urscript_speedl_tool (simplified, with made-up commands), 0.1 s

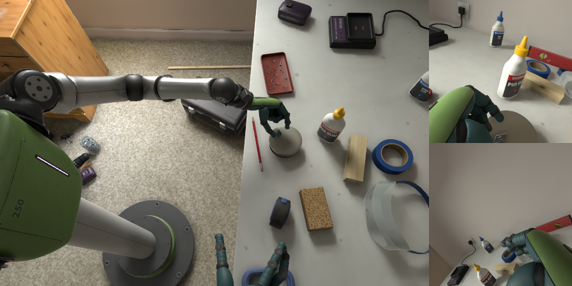R 13 572 57, 19 25 95, 98 -11 -17, 96, tips 15 -12 123, 21 106 124, 4 106 125, -13 107 122, -28 104 102. L 131 828 428, 38 67 -63, -85 -1 -53, 21, tips 15 -21 125, 15 -72 125, 6 -43 74, -10 -40 66, -22 -39 59. Camera 903, -8 90 42, 100 9 0

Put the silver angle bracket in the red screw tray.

right: speedl(in_tool([0.000, 0.000, 0.000, 0.00, 0.00, 0.00]), a=5)
right: rq_move(0)
right: set_thumb([0.000, 0.000, 0.000])
right: set_index([0.000, 0.000, 0.000])
right: set_middle([0.000, 0.000, 0.000])
right: set_ring([0.000, 0.000, 0.000])
right: set_little([0.000, 0.000, 0.000])
left: speedl(in_tool([-0.022, -0.001, 0.019, 0.00, 0.00, 0.00]), a=5)
left: rq_move(219)
left: set_thumb([0.000, 0.000, 0.000])
left: set_index([0.000, 0.000, 0.000])
left: set_middle([0.000, 0.000, 0.000])
left: set_ring([0.000, 0.000, 0.000])
left: set_little([0.000, 0.000, 0.000])
